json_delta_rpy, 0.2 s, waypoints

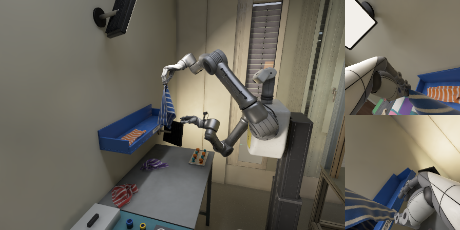R 573 -82 413, 96 25 -11, 25 -97 0, 36, tips 14 26 134, 24 77 135, 7 79 135, -12 79 131. L 668 -4 689, 21 38 -90, -68 -61 -41, 0, tips 18 -46 135, 28 -54 136, 7 -52 136, -11 -52 132. Base. Camera 216 1178 831, 31 -91 -28, -95 -32 -1

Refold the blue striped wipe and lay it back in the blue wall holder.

{"right": {"position": {"x": -1.3, "y": 33.3, "z": 2.6}, "rotation": {"roll": 0.6, "pitch": -0.9, "yaw": -1.0}, "grip": 0.37, "thumb": {"thumb_x": 0.0, "thumb_y": -2.1, "thumb_z": 0.7}, "index": {"index_x": 0.0, "index_y": 1.5, "index_z": 0.3}, "middle": {"middle_x": 0.0, "middle_y": -0.9, "middle_z": -0.1}, "ring": {"ring_x": 0.0, "ring_y": 0.1, "ring_z": 0.0}}, "left": {"position": {"x": 0.1, "y": 0.3, "z": -0.2}, "thumb": {"thumb_x": 2.7, "thumb_y": -24.2, "thumb_z": -10.5}, "index": {"index_x": -6.0, "index_y": 13.7, "index_z": -5.7}, "middle": {"middle_x": -1.0, "middle_y": 8.2, "middle_z": -4.4}}, "base": {"forward": 0.1, "left": 0.0, "turn_left": 0.0}}
